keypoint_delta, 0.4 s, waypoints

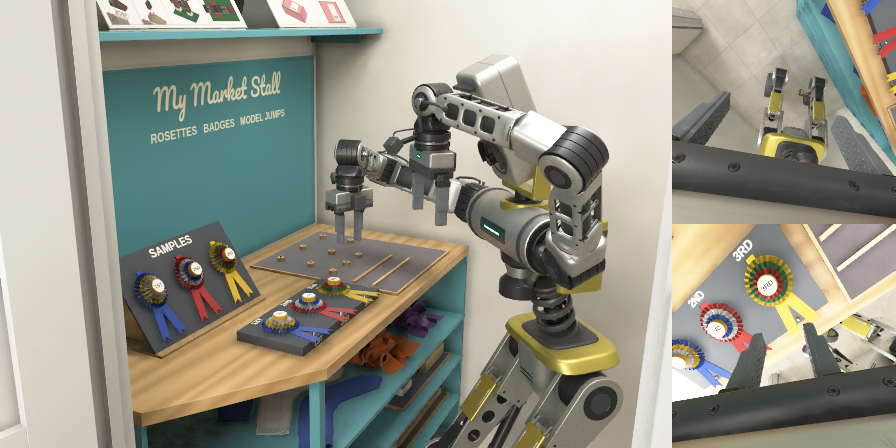R 32 501 1640, 0 100 0, 80 0 59, 41. L 177 342 1289, 0 100 0, -24 0 97, 110. Base. Camera 1533, 0 27 96, 100 0 0

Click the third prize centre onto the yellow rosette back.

R507491497501501500501500500 L500500500 B500500500
